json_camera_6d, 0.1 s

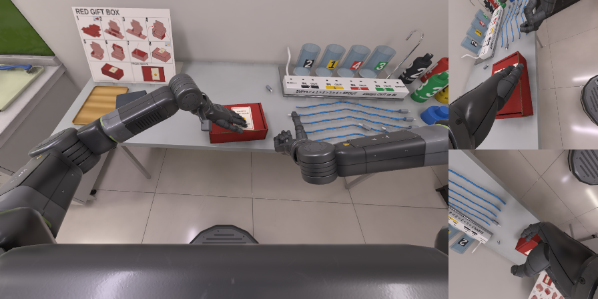R 208 -76 569, 0 -83 56, 0 56 83, 70, tips 15 4 124, 24 89 126, 6 89 125, -10 40 66, -22 39 59. L -18 -53 640, -11 56 82, -90 29 -32, 29, tips 55 -104 74, 27 -143 96, 4 -153 102, -17 -145 97, -40 -124 85. Base. Head 0 58. Camera 1455, 0 -53 -85
{"right": {"position": [0.208, -0.076, 0.569], "rotation": [1.000, -0.001, 0.000, 0.001, 0.560, 0.829], "gripper": 0.070, "thumb": [0.015, 0.004, 0.124], "index": [0.024, 0.089, 0.126], "middle": [0.006, 0.089, 0.125], "ring": [-0.010, 0.040, 0.066], "little": [-0.022, 0.039, 0.059]}, "left": {"position": [-0.018, -0.053, 0.640], "rotation": [0.413, 0.775, -0.479, -0.905, 0.286, -0.316], "gripper": 0.029, "thumb": [0.055, -0.104, 0.074], "index": [0.027, -0.143, 0.096], "middle": [0.004, -0.153, 0.102], "ring": [-0.017, -0.145, 0.097], "little": [-0.040, -0.124, 0.085]}, "base": [0.000, 0.000, 0.000], "head": [0.000, 1.013]}

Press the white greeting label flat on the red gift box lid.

{"right": {"position": [0.208, -0.076, 0.569], "rotation": [1.000, -0.001, -0.001, 0.001, 0.559, 0.829], "gripper": 0.070, "thumb": [0.015, 0.004, 0.124], "index": [0.024, 0.090, 0.125], "middle": [0.006, 0.089, 0.125], "ring": [-0.010, 0.041, 0.066], "little": [-0.021, 0.039, 0.059]}, "left": {"position": [-0.044, -0.061, 0.614], "rotation": [0.444, 0.762, -0.471, -0.893, 0.334, -0.301], "gripper": 0.030, "thumb": [0.055, -0.104, 0.074], "index": [0.027, -0.144, 0.096], "middle": [0.004, -0.153, 0.102], "ring": [-0.017, -0.145, 0.098], "little": [-0.040, -0.125, 0.084]}, "base": [0.000, 0.000, 0.000], "head": [0.000, 1.012]}
